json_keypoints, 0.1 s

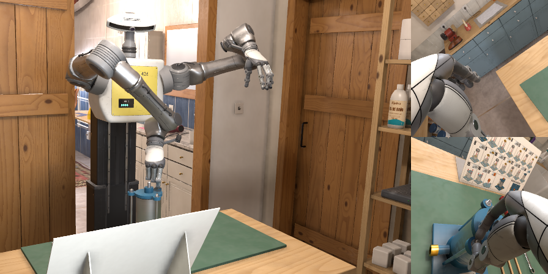R 521 -93 184, 0 0 -100, 84 -54 0, 0, tips 18 40 122, 21 62 124, 7 49 68, -11 47 60. L 520 341 553, 0 0 -100, -100 0 0, 104, tips 9 10 133, 25 -112 135, 7 -113 135, -11 -113 131. Base. Camera 1878 -829 626, -81 56 -16, 56 83 4
{"right": {"points": [521.1, -93.0, 304.4, 512.7, -87.6, 184.4, 529.6, -98.4, 184.4], "thumb": [17.9, 39.7, 121.9], "index": [20.8, 62.2, 123.5], "middle": [7.0, 49.0, 67.9], "ring": [-10.7, 47.0, 59.9]}, "left": {"points": [520.7, 340.9, 673.0, 458.6, 340.8, 553.2, 582.3, 340.7, 552.9], "thumb": [8.8, 9.9, 133.1], "index": [24.9, -112.5, 134.8], "middle": [6.5, -112.5, 135.3], "ring": [-11.4, -113.2, 131.3]}, "base": [0.0, 0.0, 0.000]}

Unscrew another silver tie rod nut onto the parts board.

{"right": {"points": [523.0, -93.3, 302.7, 513.0, -92.5, 182.7, 532.9, -94.3, 182.7], "thumb": [22.9, 59.7, 112.9], "index": [21.9, 44.6, 112.9], "middle": [7.0, 49.1, 67.9], "ring": [-10.7, 47.1, 59.9]}, "left": {"points": [521.4, 340.6, 673.0, 459.3, 340.5, 553.1, 583.0, 340.4, 552.8]}}
